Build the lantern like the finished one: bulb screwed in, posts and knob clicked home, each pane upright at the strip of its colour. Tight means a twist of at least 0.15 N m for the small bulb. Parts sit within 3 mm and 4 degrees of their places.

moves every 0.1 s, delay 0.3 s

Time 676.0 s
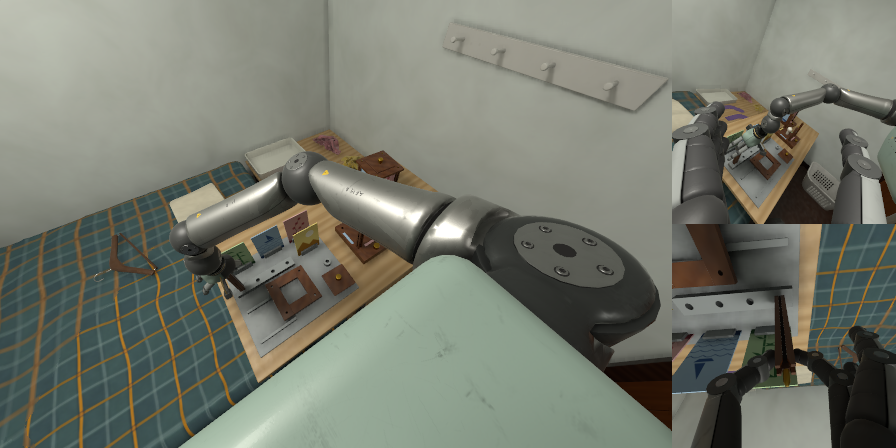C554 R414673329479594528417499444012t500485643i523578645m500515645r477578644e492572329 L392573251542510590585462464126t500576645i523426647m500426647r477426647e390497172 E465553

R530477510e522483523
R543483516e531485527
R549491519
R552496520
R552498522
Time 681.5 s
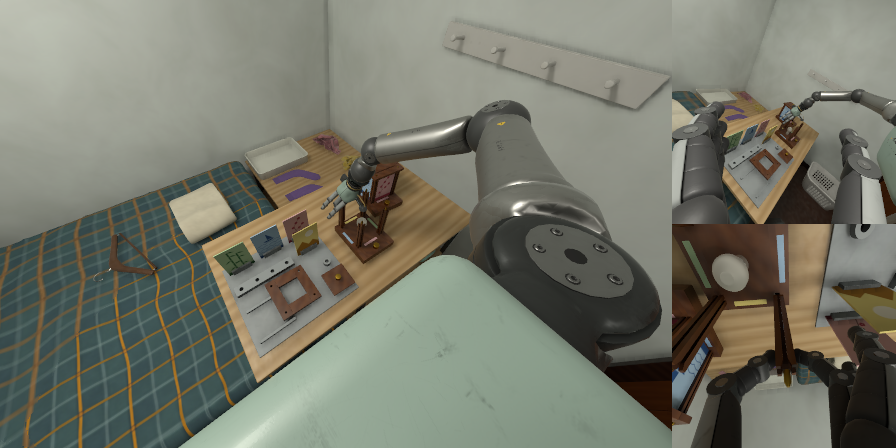C554 R512667401476593526419495442012t500485643i523578645m500515645r477577645e581559347 L391573251542510590585462464126t500576645i523426647m500426647r477426647e389497172 E465553

R501498499
hold
hold
hold
R501500499
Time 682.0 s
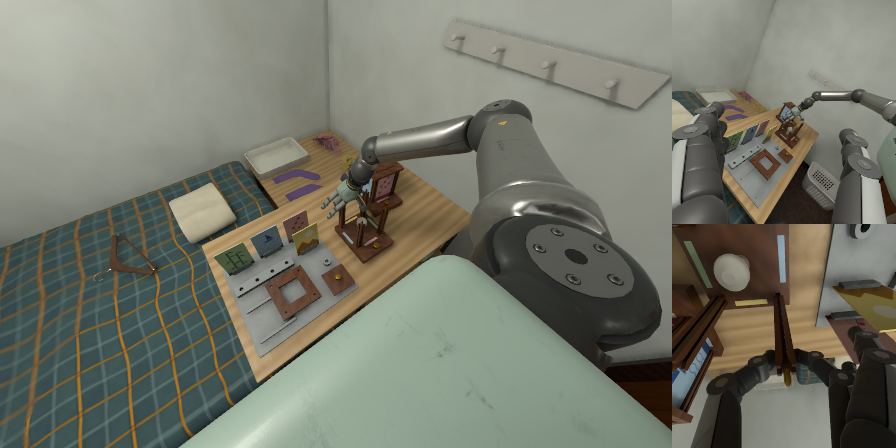C554 R512667400476594526419495442012t500485643i523578645m500515645r477577645e582558346 L391572251542510590585462464126t500576645i523426647m500426647r477426647e389497172 E465553

R503500498499500500500
R504501497
R503502498499500500500
R501503499
R500504500
R500504499
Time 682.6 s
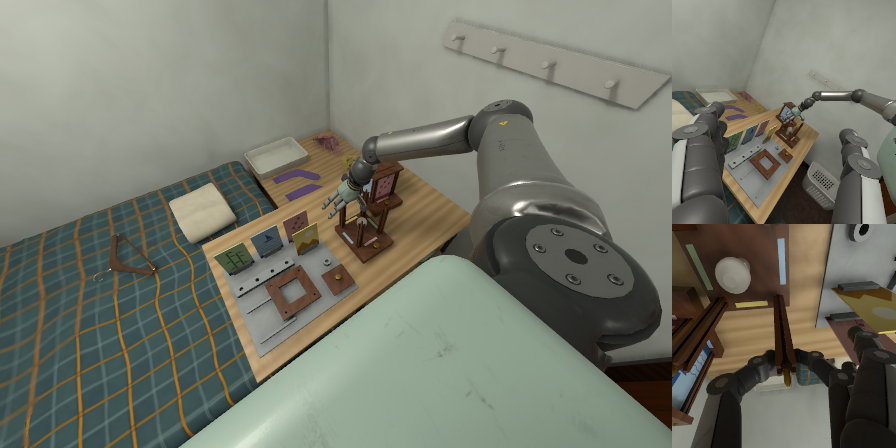C554 R513667400476594525419494442012t500485643i523578645m500515645r477577645e582559346 L391573251542510590585462464126t500576645i523426647m500426647r477426647e389497172 E465553

R501504499
R501503499
R501503499
R500502499
R500501499
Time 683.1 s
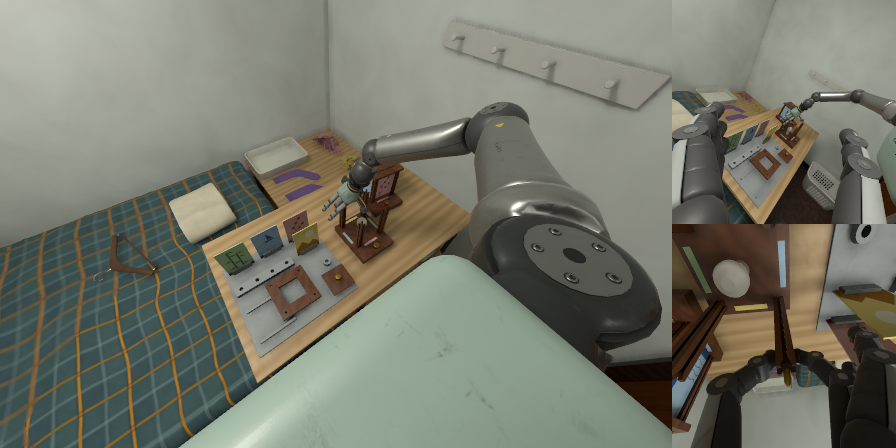C554 R513670400476594524419494442012t500485643i523578645m500515645r477577645e581560347 L391573251542510590585462464126t500576645i523426647m500426647r477426647e389497172 E465553

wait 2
R502502499
R502504499
R502507499
R502509498
R502511498
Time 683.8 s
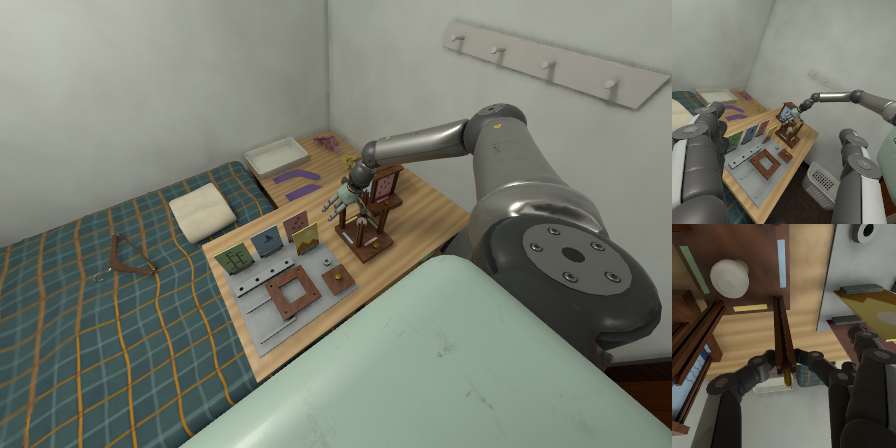C554 R512671400476594524419494442012t500485643i523578645m500515645r477577645e581560347 L391573251542510590585462464126t500576645i523426647m500426647r477426647e389497172 E465553

R502513498
R503515498
R503516498
R502516498t500534478m500450461
R502515497
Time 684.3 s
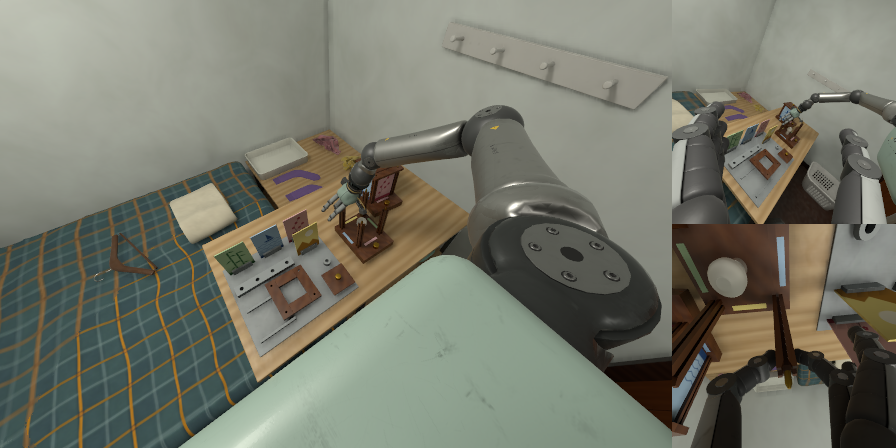C553 R512672401475594525418494442012t500486643i523578645m500515645r477577645e580562348 L391573251542509590585462464126t500576645i523426647m500426647r477426647e389497173 E465553

R501514497
hold
hold
hold
hold
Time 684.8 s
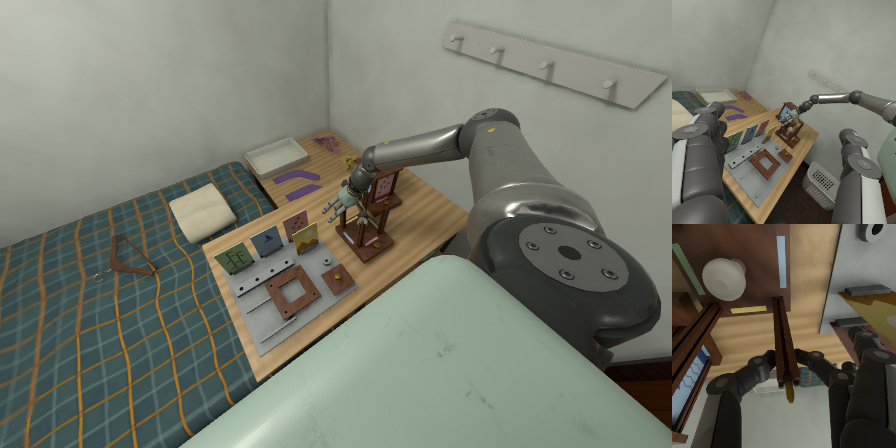C553 R512675401476594525418494443012t500486643i523578645m500516645r477577645e579563348 L391573252542510590585462464126t500576645i523426647m500426647r477426647e389497173 E465553

hold
hold
hold
hold
hold
